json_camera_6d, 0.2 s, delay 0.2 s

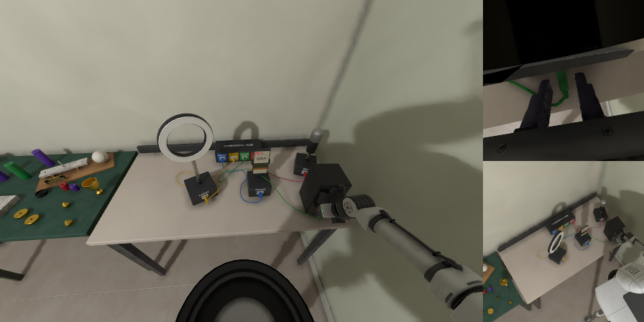R 356 225 695, 0 39 92, 100 -2 1, 30. Base. Camera 692, 0 -72 -70
{"arm": {"position": [0.356, 0.225, 0.695], "rotation": [-0.024, -0.919, 0.394, 1.000, -0.021, 0.013], "gripper": 0.030}, "base": [0.000, 0.000, 0.000]}

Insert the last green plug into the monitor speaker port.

{"arm": {"position": [0.357, 0.217, 0.684], "rotation": [-0.024, -0.918, 0.396, 1.000, -0.021, 0.012], "gripper": 0.030}, "base": [0.000, 0.000, 0.000]}
